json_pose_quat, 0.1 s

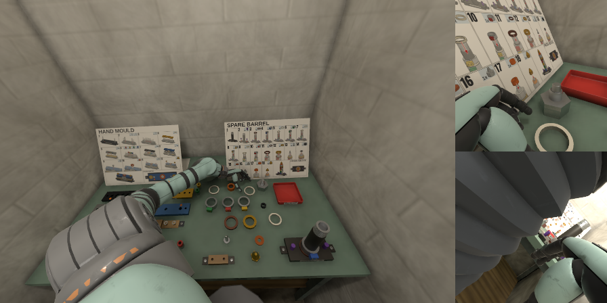R 154 -175 13, 24 27 -93, 51 78 36, 81, tips 13 -10 103, 18 89 104, 3 90 105. L 474 368 33, 7 -71 -70, -100 -10 1, 45, tips 12 0 104, 13 -79 106, 5 -37 62. Base. Head 45 36. Camera 90 63 637, 53 57 -63, 70 -71 -5
{"right": {"position": [0.154, -0.175, 0.013], "rotation": [0.078, 0.285, 0.941, 0.168], "gripper": 0.081, "thumb": [0.013, -0.010, 0.103], "index": [0.018, 0.089, 0.104], "middle": [0.003, 0.090, 0.105]}, "left": {"position": [0.474, 0.368, 0.033], "rotation": [0.260, 0.685, -0.619, 0.283], "gripper": 0.045, "thumb": [0.012, 0.000, 0.104], "index": [0.013, -0.079, 0.106], "middle": [0.005, -0.037, 0.062]}, "base": [0.000, 0.000, 0.000], "head": [0.784, 0.628]}

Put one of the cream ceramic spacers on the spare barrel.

{"right": {"rotation": [0.077, 0.285, 0.940, 0.169]}, "left": {"position": [0.475, 0.367, 0.031], "gripper": 0.044, "thumb": [0.012, -0.001, 0.104], "index": [0.013, -0.079, 0.105], "middle": [0.005, -0.037, 0.063]}, "head": [0.782, 0.628]}
